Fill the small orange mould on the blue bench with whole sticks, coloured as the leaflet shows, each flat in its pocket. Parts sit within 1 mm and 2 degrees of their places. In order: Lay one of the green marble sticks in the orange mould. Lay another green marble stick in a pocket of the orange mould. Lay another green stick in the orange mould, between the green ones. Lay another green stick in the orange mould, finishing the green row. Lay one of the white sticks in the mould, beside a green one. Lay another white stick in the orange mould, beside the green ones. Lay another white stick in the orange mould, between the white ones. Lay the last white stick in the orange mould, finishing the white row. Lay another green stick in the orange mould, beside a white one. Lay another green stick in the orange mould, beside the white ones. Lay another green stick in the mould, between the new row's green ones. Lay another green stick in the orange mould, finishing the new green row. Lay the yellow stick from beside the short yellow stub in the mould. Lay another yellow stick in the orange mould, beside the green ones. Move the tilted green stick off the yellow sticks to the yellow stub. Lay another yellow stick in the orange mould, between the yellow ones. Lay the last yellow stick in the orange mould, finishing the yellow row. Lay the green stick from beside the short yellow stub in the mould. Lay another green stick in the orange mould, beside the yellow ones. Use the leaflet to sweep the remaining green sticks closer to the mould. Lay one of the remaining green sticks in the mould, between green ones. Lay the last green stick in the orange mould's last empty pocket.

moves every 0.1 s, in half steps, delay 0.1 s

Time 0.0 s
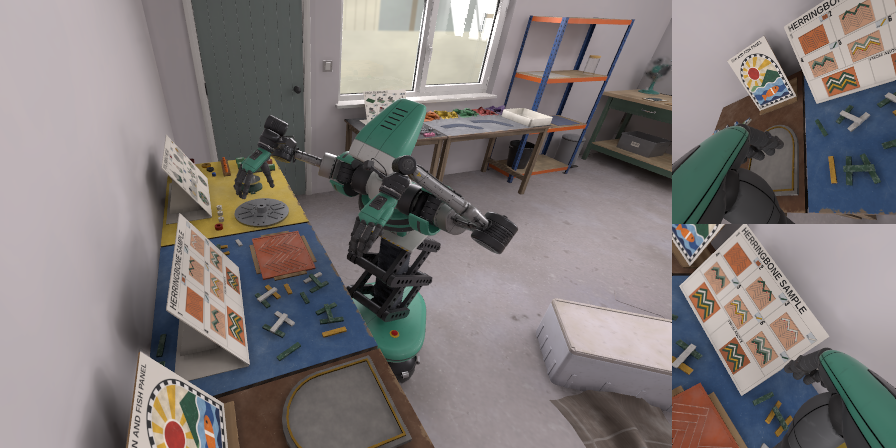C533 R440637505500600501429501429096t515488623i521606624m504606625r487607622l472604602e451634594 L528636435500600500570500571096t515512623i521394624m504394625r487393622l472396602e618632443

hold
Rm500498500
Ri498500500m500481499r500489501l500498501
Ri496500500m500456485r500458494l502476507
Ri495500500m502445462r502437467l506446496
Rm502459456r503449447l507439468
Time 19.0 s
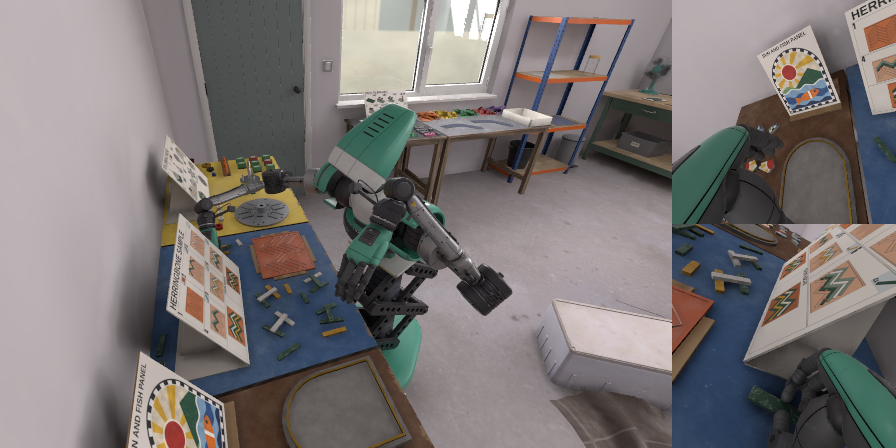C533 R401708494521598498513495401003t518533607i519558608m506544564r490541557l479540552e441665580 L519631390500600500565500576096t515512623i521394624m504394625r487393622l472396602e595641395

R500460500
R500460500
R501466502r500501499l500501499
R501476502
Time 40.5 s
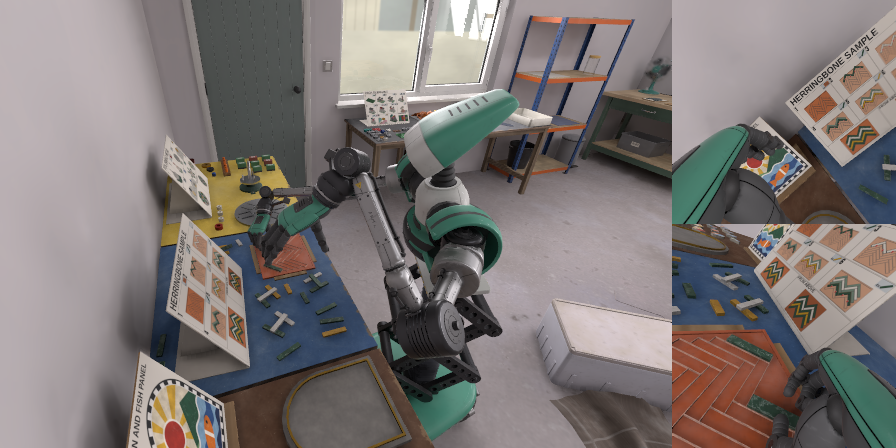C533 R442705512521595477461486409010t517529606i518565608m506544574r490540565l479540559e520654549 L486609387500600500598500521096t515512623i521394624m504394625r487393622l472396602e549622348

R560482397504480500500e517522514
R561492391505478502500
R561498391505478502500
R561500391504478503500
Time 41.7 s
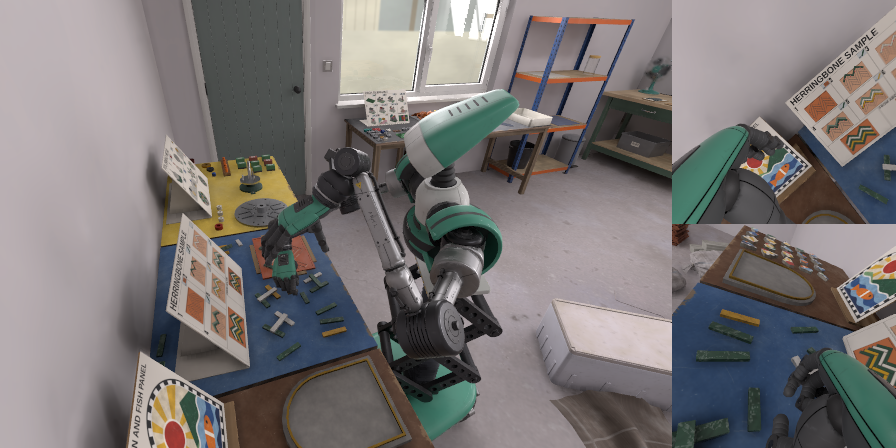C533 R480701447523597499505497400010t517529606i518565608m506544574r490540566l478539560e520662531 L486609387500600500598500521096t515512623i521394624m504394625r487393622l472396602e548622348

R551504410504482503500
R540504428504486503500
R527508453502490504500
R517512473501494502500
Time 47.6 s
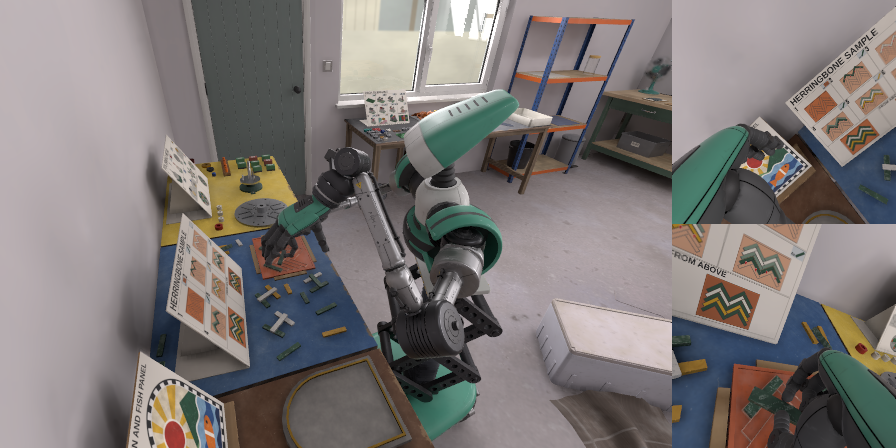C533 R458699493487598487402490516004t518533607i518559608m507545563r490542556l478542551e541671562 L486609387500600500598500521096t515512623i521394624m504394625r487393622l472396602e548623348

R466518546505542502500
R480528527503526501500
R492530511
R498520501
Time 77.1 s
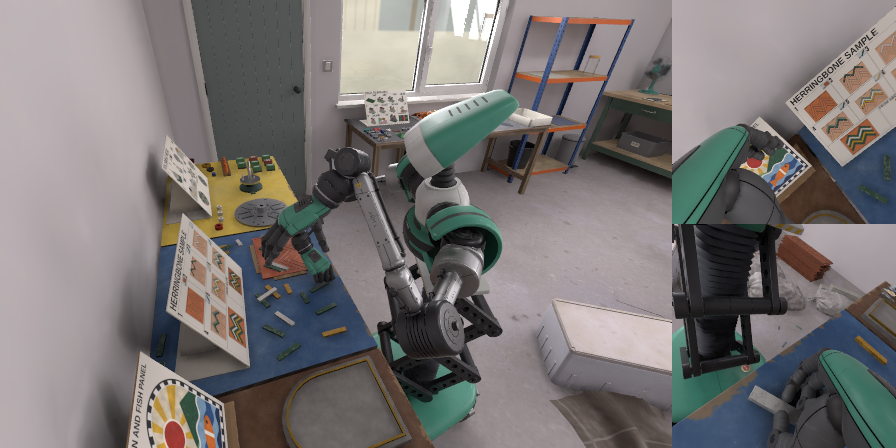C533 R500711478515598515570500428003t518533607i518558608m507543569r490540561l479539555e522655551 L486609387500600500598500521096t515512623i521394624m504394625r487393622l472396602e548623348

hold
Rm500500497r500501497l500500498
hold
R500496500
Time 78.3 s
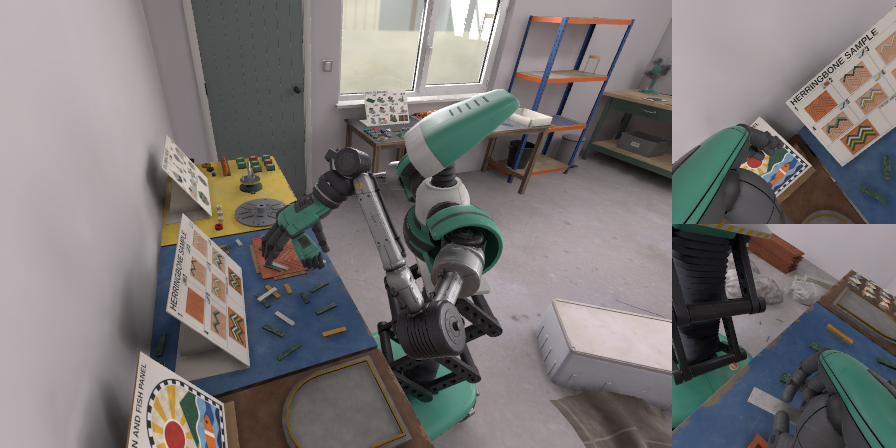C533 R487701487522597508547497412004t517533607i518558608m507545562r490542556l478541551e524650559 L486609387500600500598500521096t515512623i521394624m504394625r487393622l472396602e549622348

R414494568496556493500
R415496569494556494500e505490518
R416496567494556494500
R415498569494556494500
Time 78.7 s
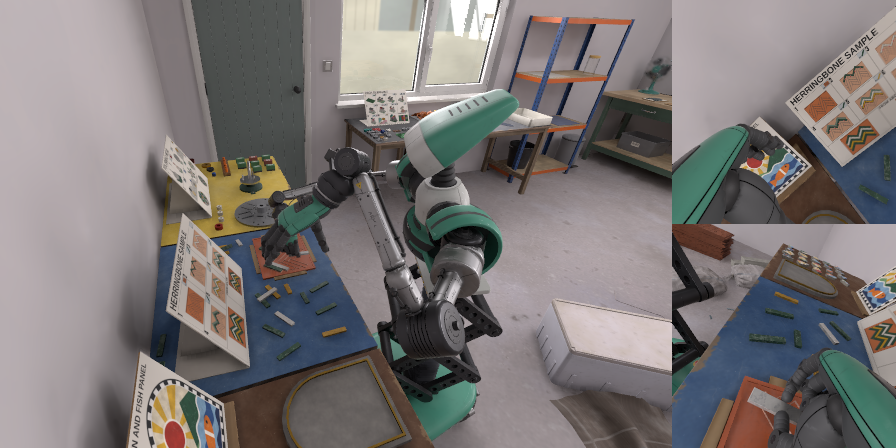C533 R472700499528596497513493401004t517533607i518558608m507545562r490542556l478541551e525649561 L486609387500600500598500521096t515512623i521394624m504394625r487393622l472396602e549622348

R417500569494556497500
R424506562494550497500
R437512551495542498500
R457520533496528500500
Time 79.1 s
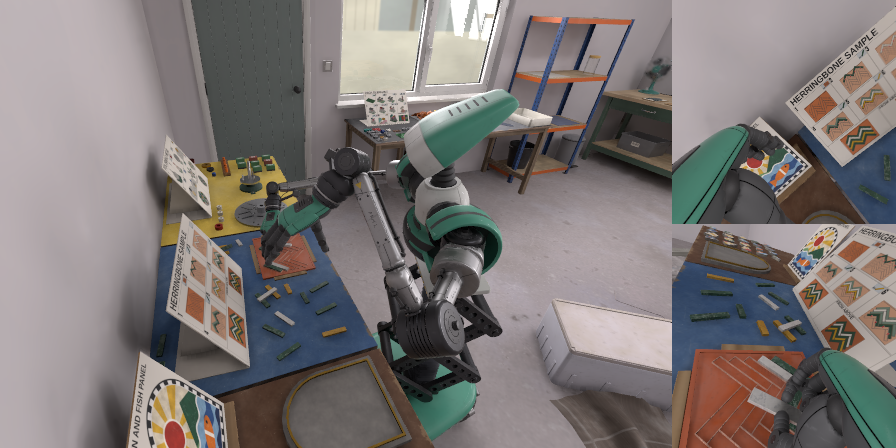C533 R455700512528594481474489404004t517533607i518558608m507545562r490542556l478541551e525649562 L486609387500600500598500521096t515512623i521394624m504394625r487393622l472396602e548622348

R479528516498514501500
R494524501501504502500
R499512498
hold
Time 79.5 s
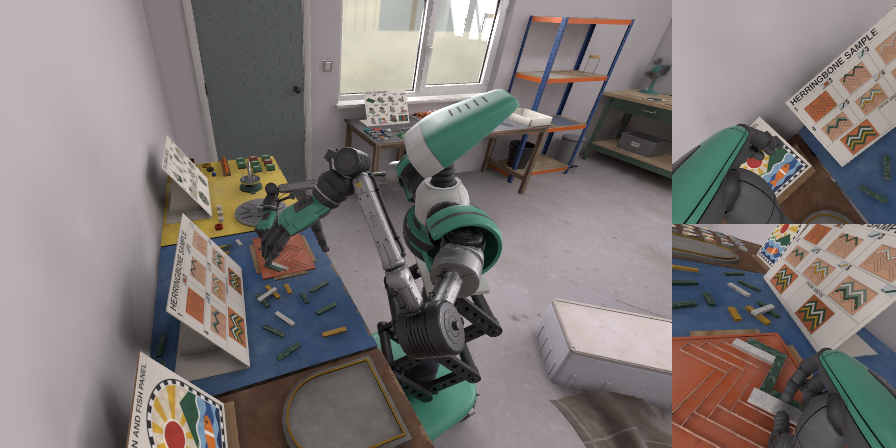C533 R449705517525594476462487409004t517533607i518558608m507545562r490542556l478541551e524650559 L486609387500600500598500521096t515512623i521394624m504394625r487393622l472396602e548622348

hold
R498506496502506499500
R496512493505510497500
R497514490504508498500
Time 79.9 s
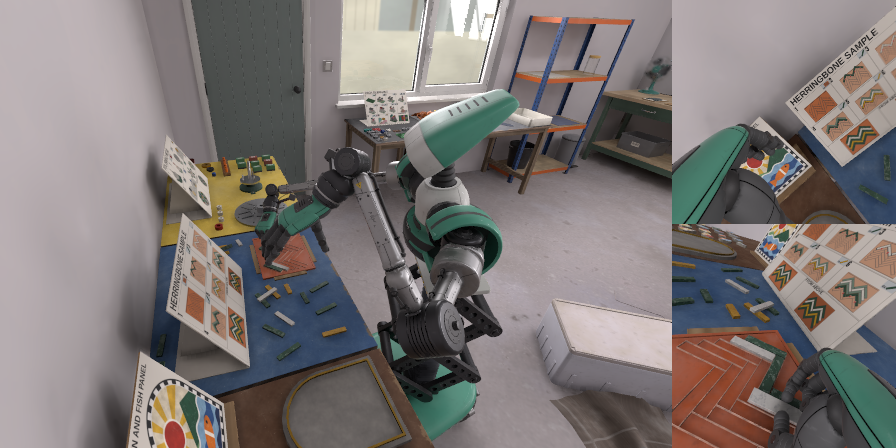C533 R448706516525594476459488409004t517533607i518558608m507545562r490542556l478541551e524651559 L486609387500600500598500521096t515512623i521394624m504394625r487393622l472396602e548622348

R498510492502504499500
R497510495
R498508496
R497506499501500502500
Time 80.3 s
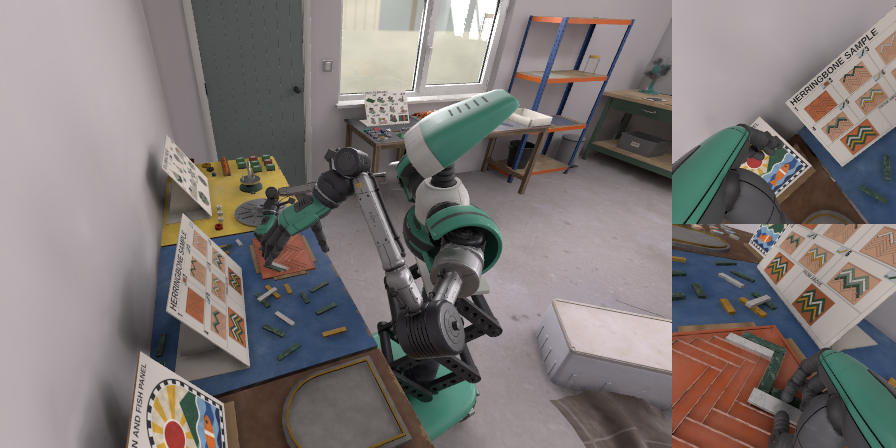C533 R448708515525594477457490410004t517533607i518558608m507545562r490542556l478541551e524651559 L486609387500600500598500521096t515512623i521394624m504394625r487393622l472396602e548622348

R497504504502500504500
R498502505502500504500
R498502505502500504500
hold
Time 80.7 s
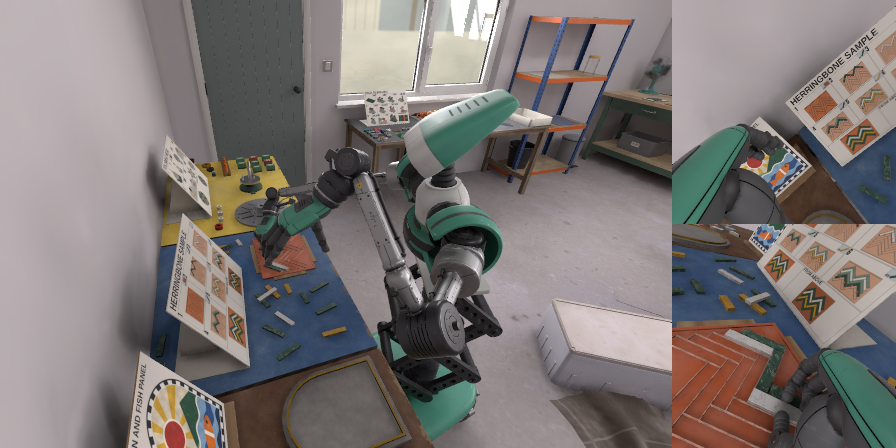C533 R447709515523595478457490410004t517533607i518558608m507545562r490542556l478541551e524652559 L486609387500600500598500521096t515512623i521394624m504394625r487393622l472396602e548622348

hold
hold
hold
Rt500503498i501497498
Rt500500499i500499500
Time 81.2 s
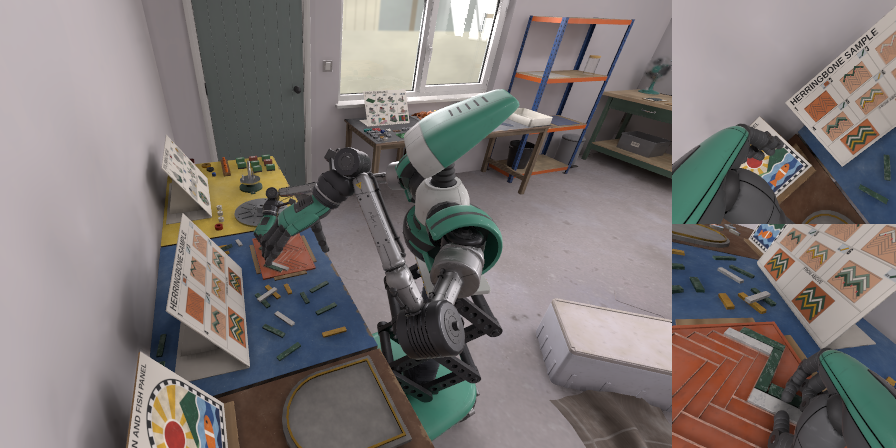C533 R447709515523595479457490410004t517533607i518558608m507545562r490542556l478541551e524652559 L486609387500600500598500521096t515512623i521394624m504394625r487393622l472396602e548622348

Rt500499500i500501500
Rt500498500i500502500
Rt500497500i500503500
Rt500496500i499504500
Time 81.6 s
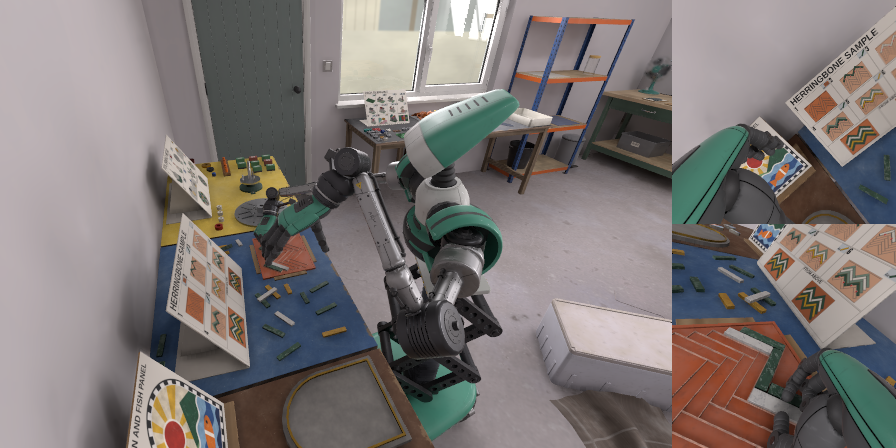C533 R447709516523595479457490410006t517531607i518559608m507545562r490542556l478541551e524652559 L486609387500600500598500521096t515512623i521394624m504394625r487393622l472396602e548622348

Ri499507500m500499504r500500503l500500502
Rt500499500m500498507r500499504l500499503
R500500500i499505500m500499508r500498507l501498506
Ri500500499m500500506l500499504
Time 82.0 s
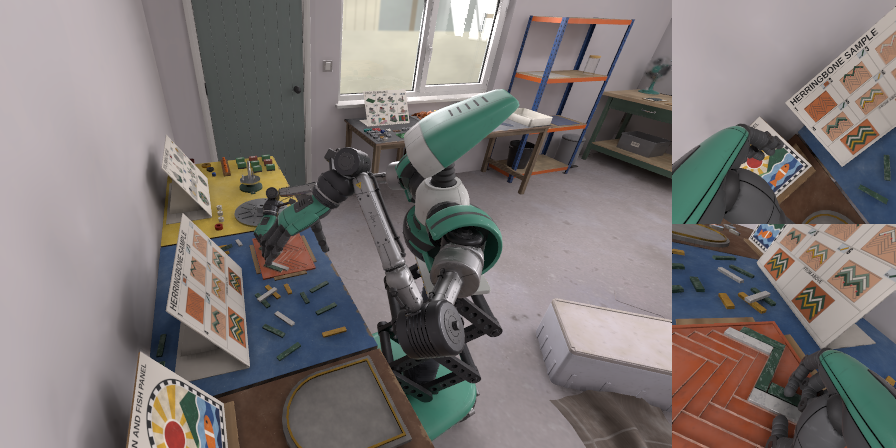C533 R447709516523595479457490410011t517528607i517566608m507543567r490541559l478540553e525652559 L486609387500600500598500521096t515512623i521394624m504394625r487393622l472396602e548622348

Ri500499500m500500505r500500504l500500503
Ri500498500r500500502l500500502
Rr500500502
Rr500500502l501500502
hold
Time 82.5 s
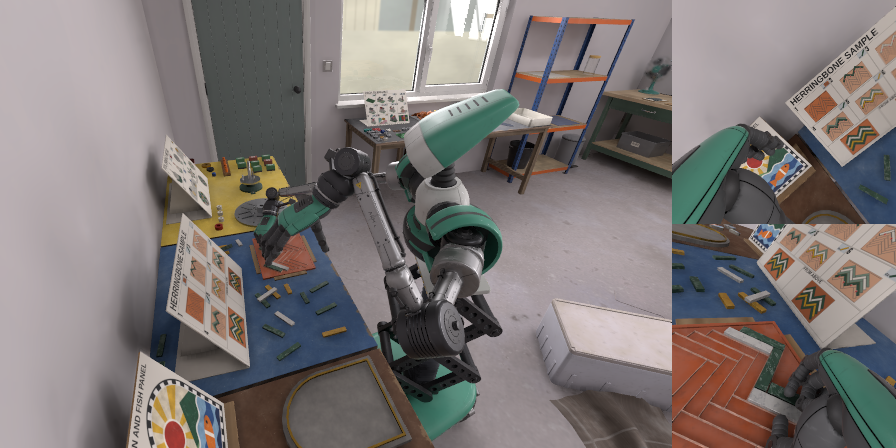C533 R447709516523595479457490410010t517529607i517565608m507543574r490540565l478539559e524652559 L486609387500600500598500521096t515512623i521394624m504394625r487393622l472396602e548622348

R501486497l501500501
R503466489501502502500e504484520
R506454460501504502500e506480524
R513462420503506501500
R518476387505508502500
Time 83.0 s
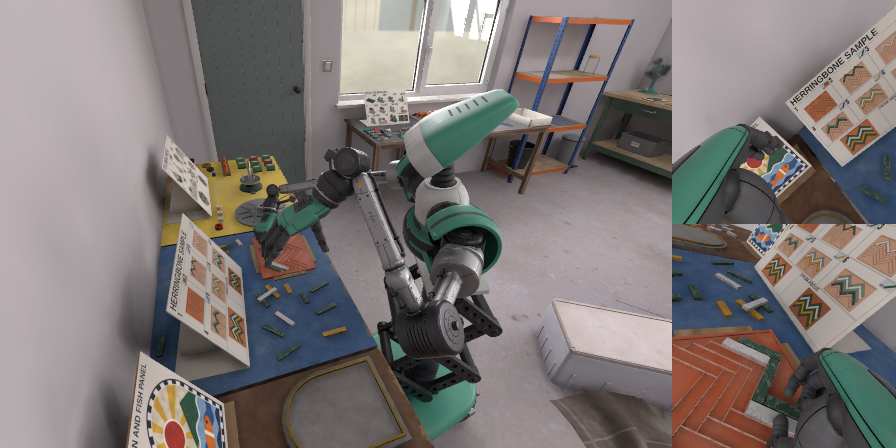C533 R448703510522595479455490411010t517529607i517565608m507543574r490541566l479539559e525649562 L486609387500600500598500521096t515512623i521394624m504394625r487393622l472396602e548623348

R520488375505510502500
R521496372505510502500
R521498372505510502500e480494468
R519500373505510502500e475490459
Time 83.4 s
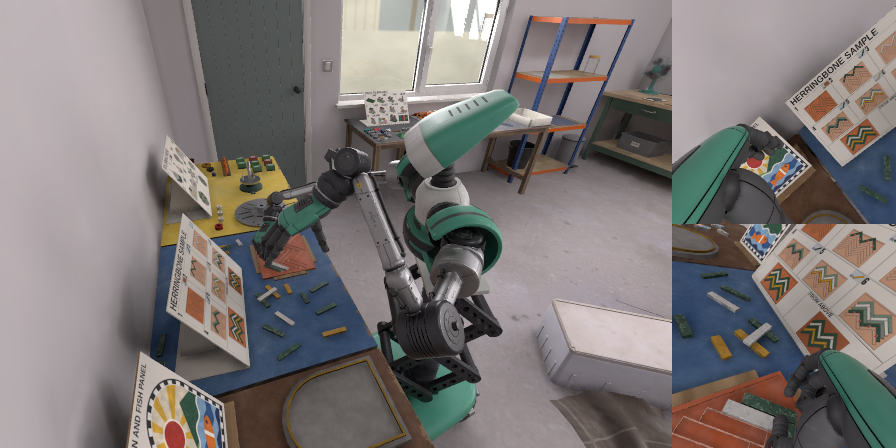C533 R451701488520596481450494413010t517529607i517565608m507543574r490541566l479539559e524650560 L486609387500600500598500521096t515512623i521394624m504394625r487393622l472396602e548623348

R520500375505510502500
R522502374505510502500
R519500373506512503500
R519502385505510502500
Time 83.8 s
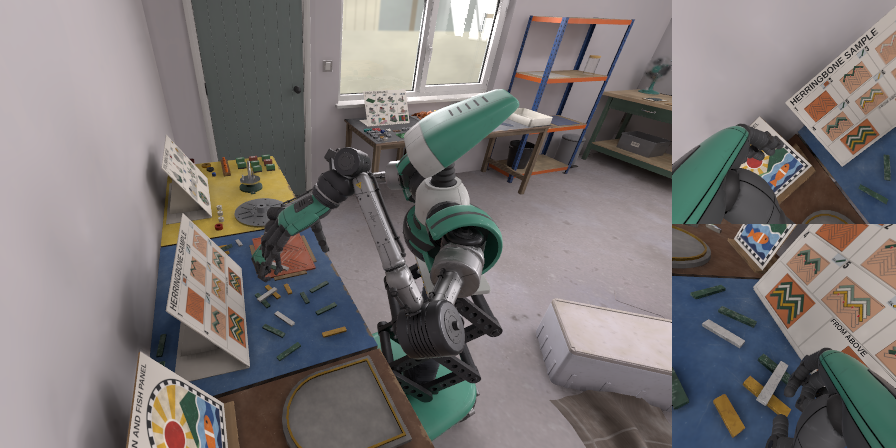C533 R456701459518597485444497417010t517529607i517565608m507543574r490541566l479539559e517648545 L486609387500600500598500521096t515512623i521394624m504394625r487393622l472396602e548622348

R515502403505508502500e478488435
R512506430503506501500
R507512455503504501500
R504512477
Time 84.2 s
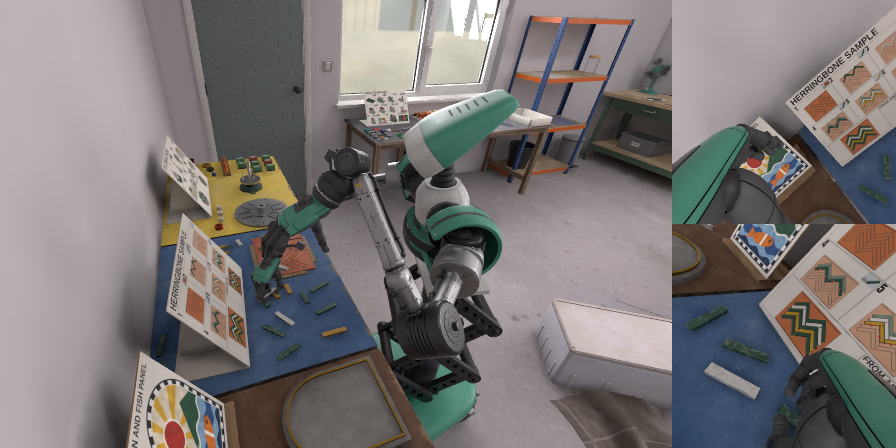C533 R458702442517598487440500420010t517529607i517565608m507543574r490541566l479539559e514646536 L486609387500600500598500521096t515512623i521394624m504394625r487393622l472396602e548623348

hold
hold
R501500502
hold
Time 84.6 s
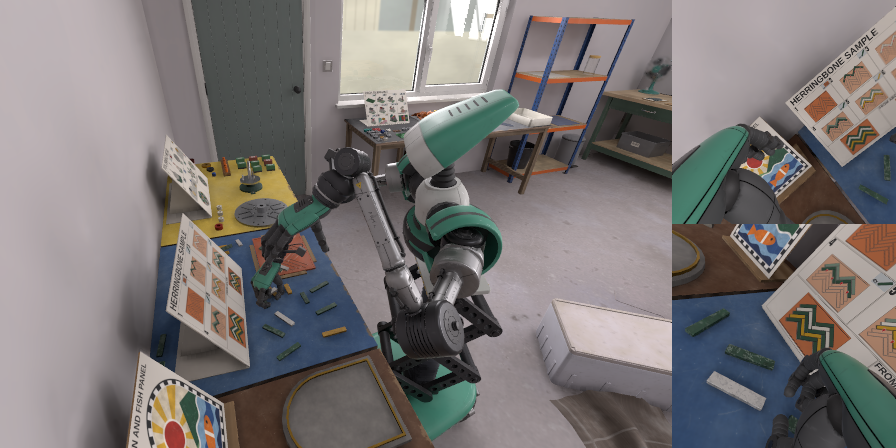C533 R459704439516598488439500421010t517529607i517565608m507543574r490541566l479539559e513647533 L486609387500600500598500521096t515512623i521394624m504394625r487393622l472396602e548623348

R509504491
R527510474
R541516459
R542520456
R534522466
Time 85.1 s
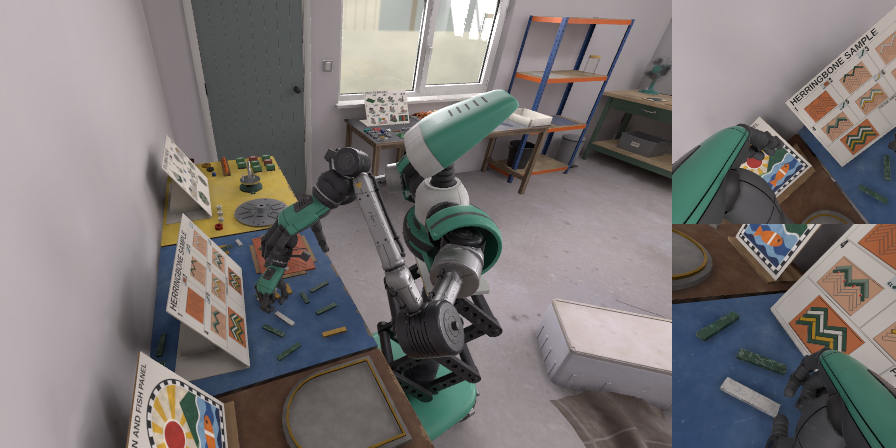C533 R465706433516598488439500421010t517529607i517565608m507543574r490541566l479539559e514649530 L486609387500600500598500521096t515512623i521394624m504394625r487393622l472396602e548623348

R521522480
R510518490498500501500
R504514498
R501508502
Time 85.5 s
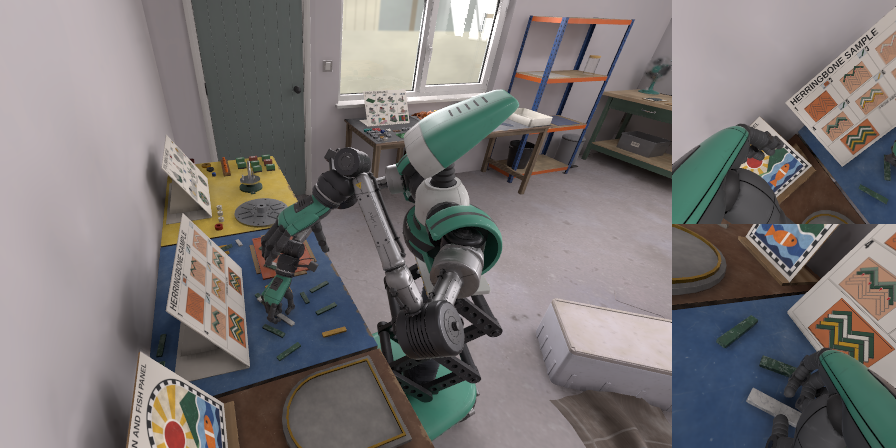C533 R468710429516598488439500421010t517529607i517565608m507543574r490541566l479539559e514650529 L486609387500600500598500521096t515512623i521394624m504394625r487393622l472396602e548623348

hold
R500500500
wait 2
Rt500505500i501495500
hold
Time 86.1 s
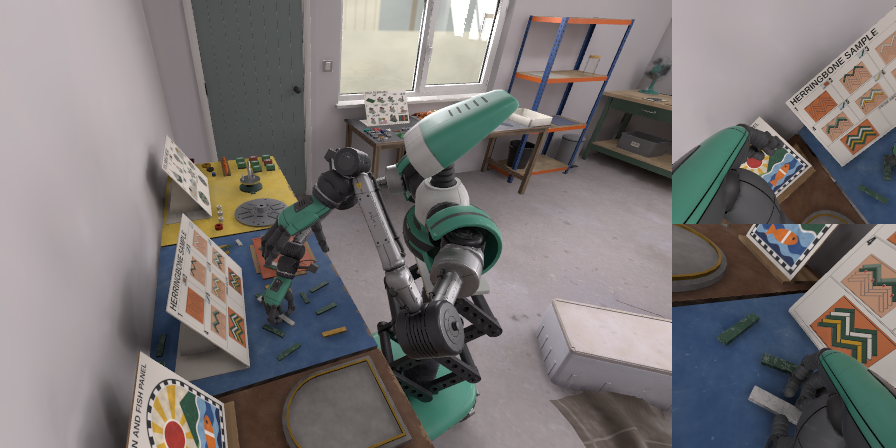C533 R468711429516598487439500421010t517529607i517565608m507543574r490541566l479539559e514651529 L486609387500600500598500521096t515512623i521394624m504394625r487393622l472396602e548623348

R500498500i501495500
Ri500495500
Rt500501500i500495500
Rt500498499i500499499
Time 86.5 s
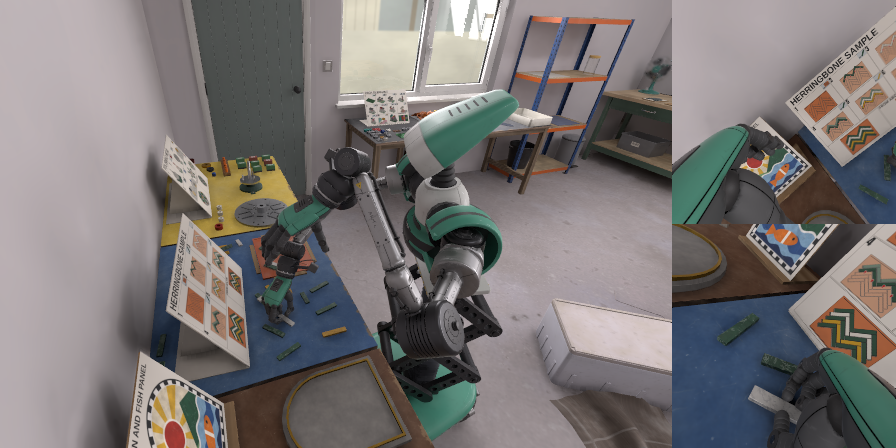C533 R468711429516598487439500421003t517533607i518559608m507543574r490541566l479539559e514651529 L486609387500600500598500521096t515512623i521394624m504394625r487393622l472396602e548623348

Rt501501498i501498498m500500499r500500499l500500499
Rt501504497i501496497m500500497r500500497l500500497
hold
Rt500505498i501494498m500500497r500500497
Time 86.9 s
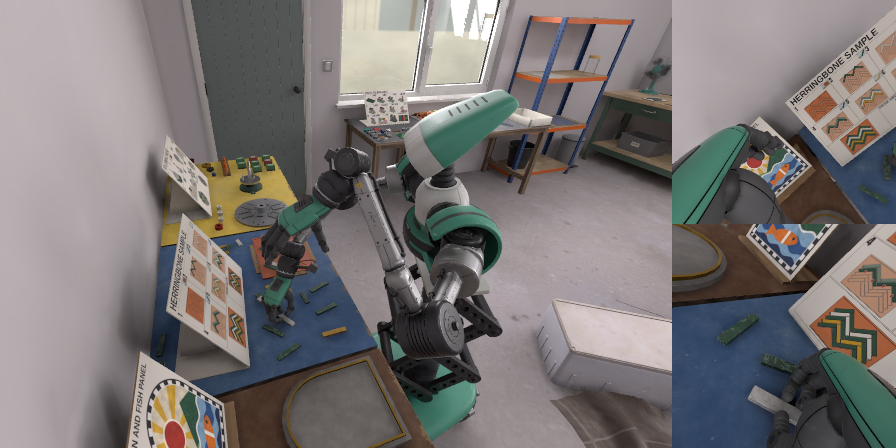C533 R468711429516598487439500421003t518533606i519558608m507543572r490541564l479539557e514651529 L486609387500600500598500521096t515512623i521394624m504394625r487393622l472396602e548623348

Rm500500497r500500497l501501498
Rm500500497l501501498
Ri501494497m500500497r500500497l501501498
Rm500500497l500500498
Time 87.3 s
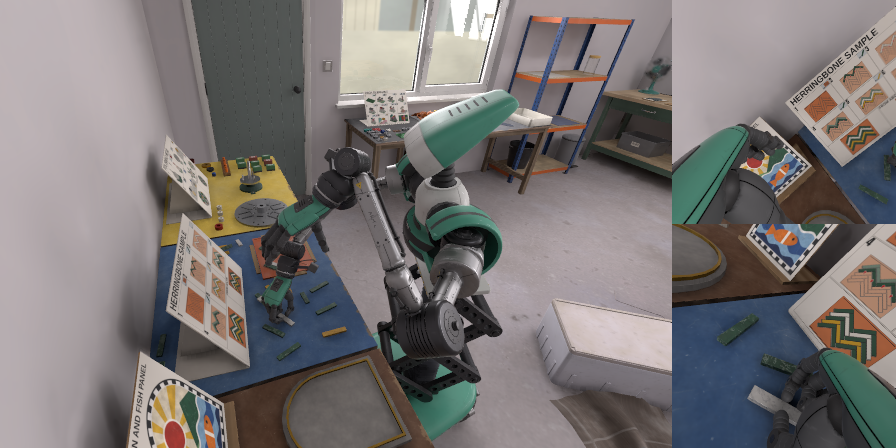C533 R468711429516598487439500421003t518533607i519558608m507543568r490541561l479540555e514651529 L486609387500600500598500521096t515512623i521394624m504394625r487393622l472396602e548623348

Rm500500497r500501497l500500498
R502496499
R502490499m500501498r500501498l500501498
R500476504500504500500e496482509
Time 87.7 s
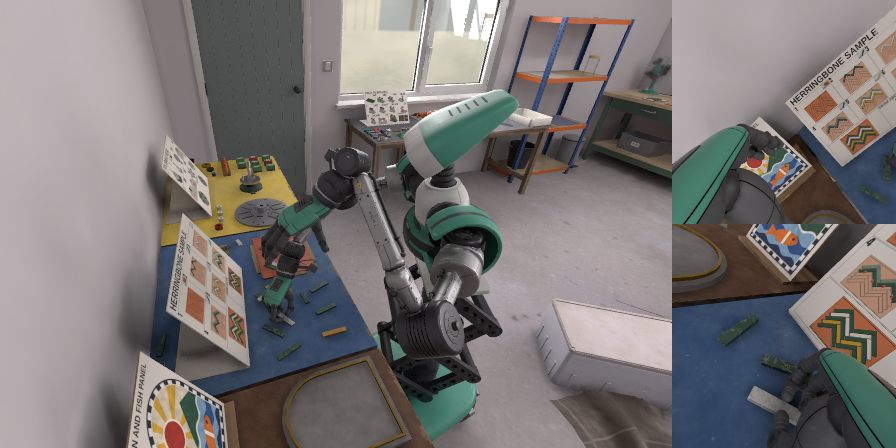C533 R469711429516598487439500421003t518533607i519558608m507543565r490541558l479541553e514651529 L486609387500600500598500521096t515512623i521394624m504394625r487393622l472396602e548623348

R499458514500508500500
R495452544499520503500m500501499r500501499
R490462585498542505500
R486476615498558505500
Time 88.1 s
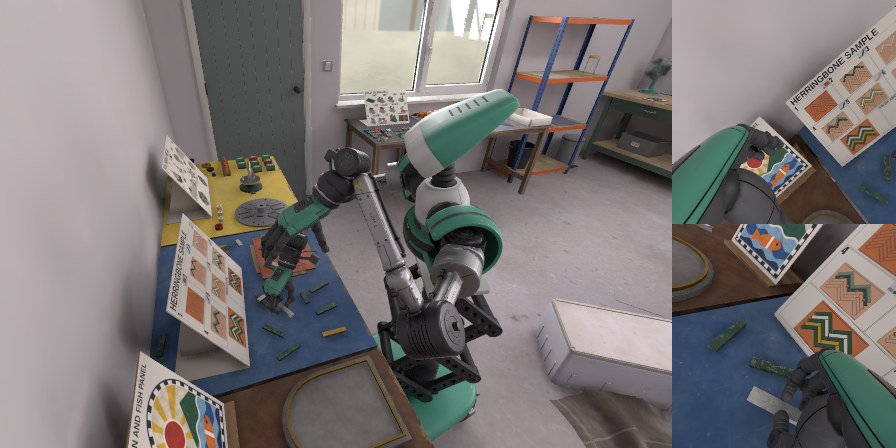C533 R468703435513598485431499428004t518533607i519558608m507545563r490542557l478541551e514647534 L486609387500600501598500521096t515512623i521394624m504394625r487393622l472396602e549622348

R484486625498562505500
R484494625499562507500e536502587
R485496622502564508500e537498576
R485496622503564505500
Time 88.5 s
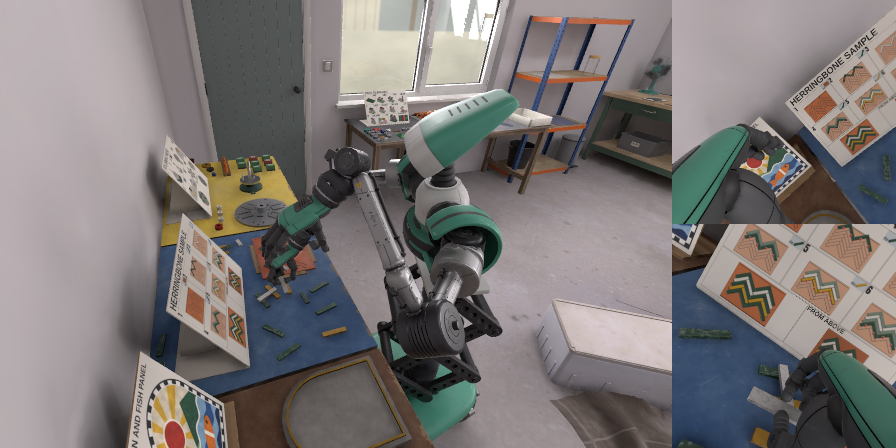C533 R464700460500598481407493464004t518533607i519558608m507545563r490542556l478541551e520646555 L486609387500600500598500521096t515512623i521394624m504394625r487393622l472396602e549622348

R483496623503564505500
R484500625504564507500
R485502622506564506500e529500536
R485506613506560503500e521498525
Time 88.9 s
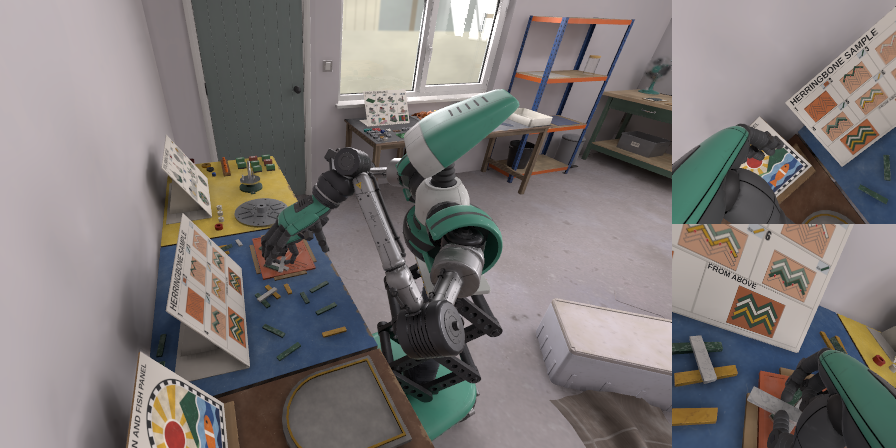C533 R460700489486598486402488514004t518533607i519558608m507545563r490542556l478541551e529647568 L486609387500600500598500521096t515512623i521394624m504394625r487393622l472396602e549622348

R487512594506550503500e515502515
R492522564505534502500e508508507
R496530534503518501500
R498528513
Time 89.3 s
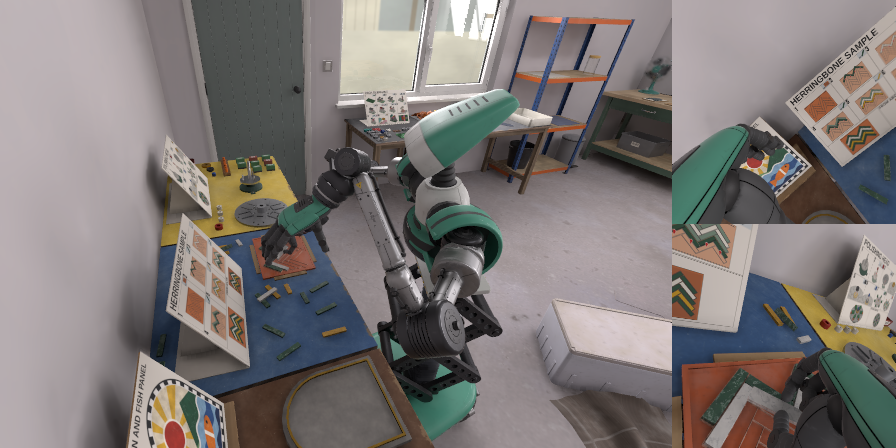C533 R457703503482598493409486539004t518533607i519558608m507545563r490542556l478541551e532648571 L486609387500600500598500521096t515512623i521394624m504394625r487393622l472396602e548623348

hold
hold
hold
hold
R494506506500504500500
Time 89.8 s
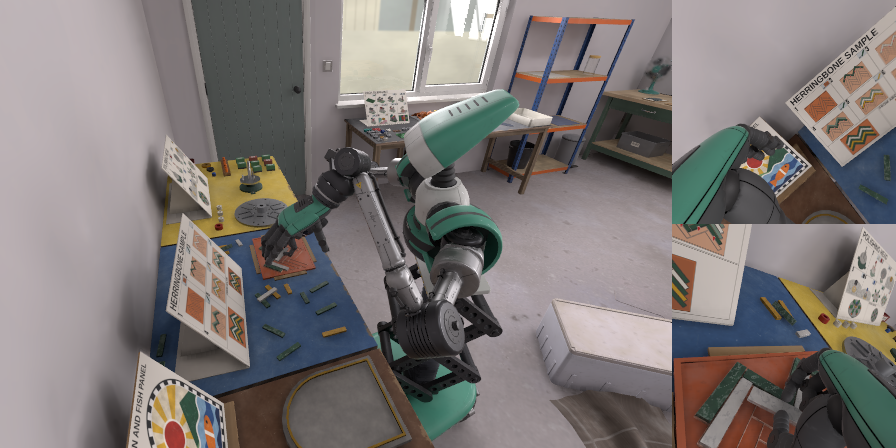C533 R457705504482598493409486539004t518533607i519558608m507545563r490542556l478541551e532648571 L486609387500600500598500521096t515512623i521394624m504394625r487393622l472396602e548622348

R488510511499506498500
R490512510
R492510507500502500500
R497510504
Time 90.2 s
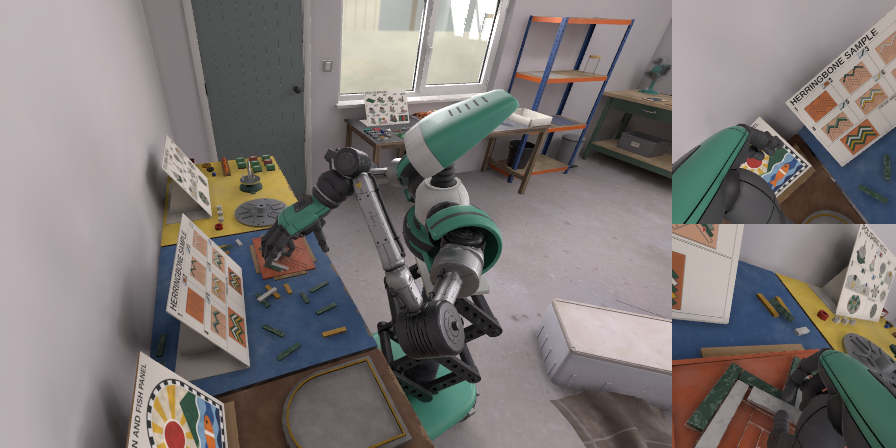C533 R455707505483598493410487541004t518533607i519558608m507545563r490542556l478541551e532649570 L486609387500600500598500521096t515512623i521394624m504394625r487393622l472396602e548622348

R496508502
R497506499498500501500
R500504496496500502500
R502502495496500502500
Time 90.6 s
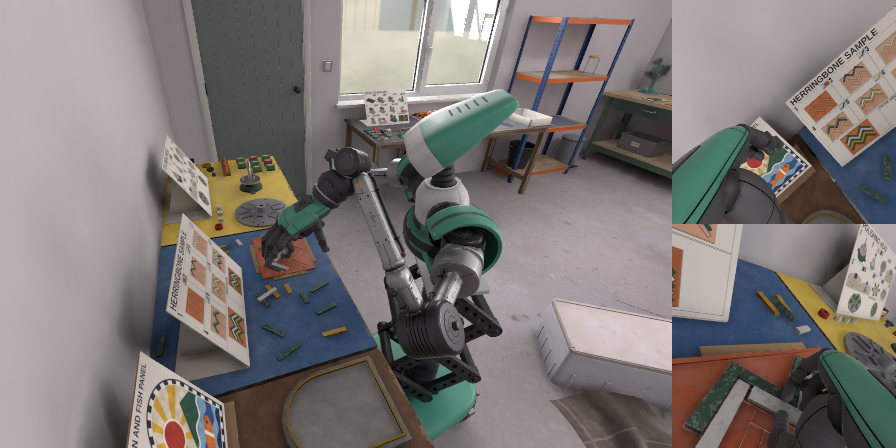C533 R455709505482598493410487542004t518533607i519558608m507545563r490542556l478541551e532650570 L486609387500600500598500521096t515512623i521394624m504394625r487393622l472396602e548622348

R503502494496498502500
hold
R502500499498500501500
hold
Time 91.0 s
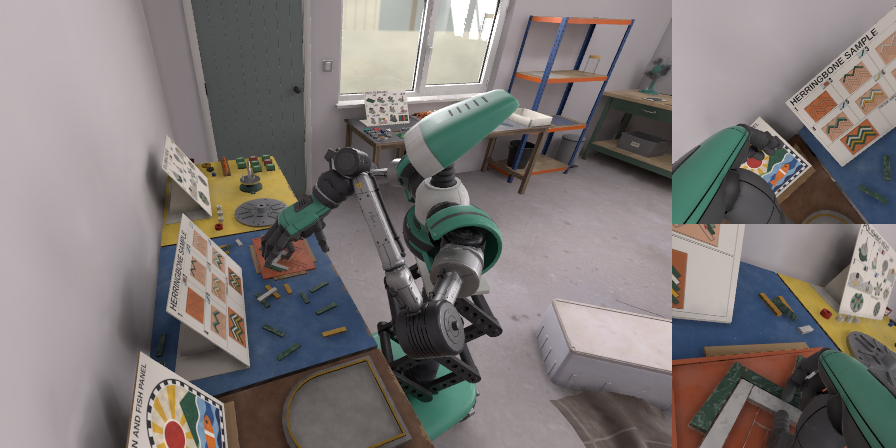C533 R455709505481598491410486542004t518533607i519558608m507545563r490542556l478541551e532650570 L486609387500600500598500521096t515512623i521394624m504394625r487393622l472396602e548622348

hold
Rt500503498i500495498
Rt500501499i500498499
Rt500499500i500501500
Rt500498500
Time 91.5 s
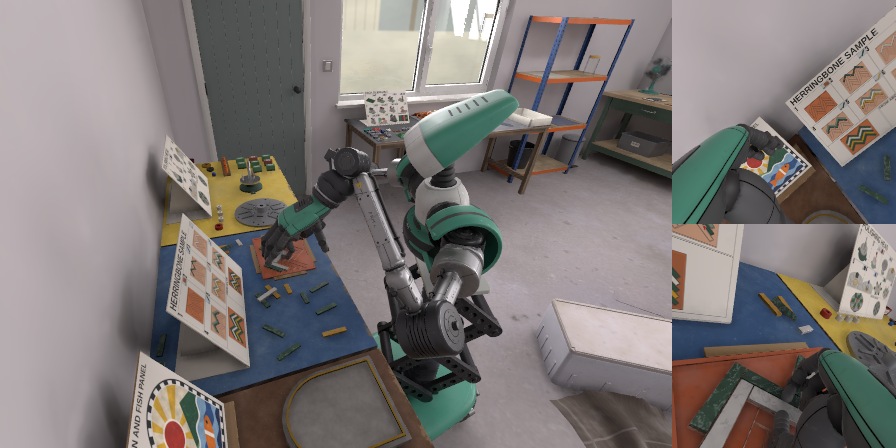C533 R455709504481598490410486542004t518533607i518559609m507545563r490542556l478541551e532650570 L486609387500600500598500521096t515512623i521394624m504394625r487393622l472396602e548622348

Rt500497501i500502500
Rt500497500i500503500
Rt500496500i499506500m500499502r500499501l500499501
Rt500498499m500499505r500499504l500499504
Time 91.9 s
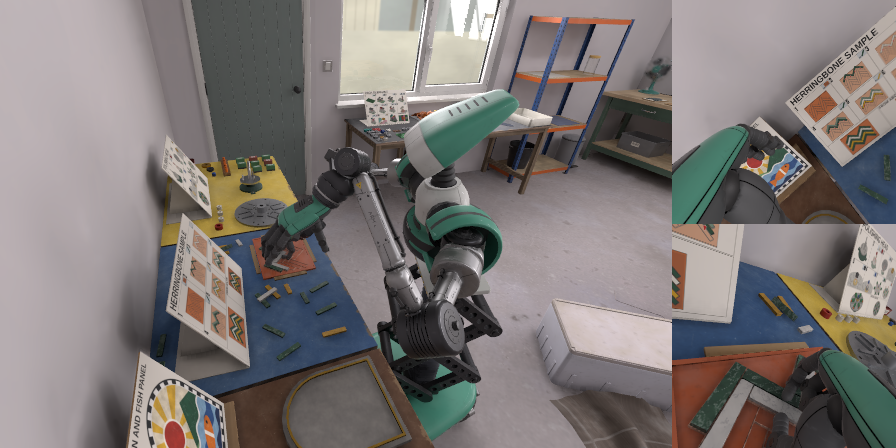C533 R455709504481598490410486542008t518530607i519561608m507545563r490542556l478541551e532650570 L486609387500600500598500521096t515512623i521394624m504394625r487393622l472396602e548622348

Rm500498507l500499503
R500500500t500501500i500501499m500499507r500499507l501499506
Rm499500506
Rr500499504l501499504
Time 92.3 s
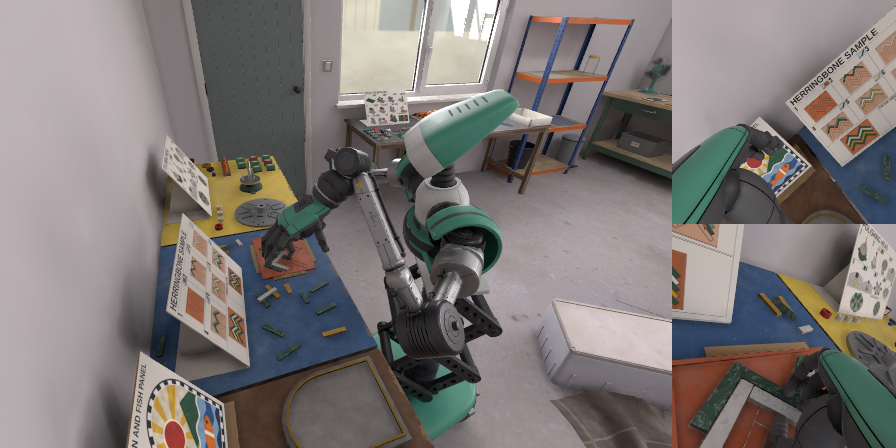C533 R455709504481598491410486542011t518528606i518565608m507543570r490541561l478540555e532650570 L486609387500600500598500521096t515512623i521394624m504394625r487393622l472396602e548622348

Rr500500502
Rm500500501
hold
R500496500
R501478497
R502460487499502498500
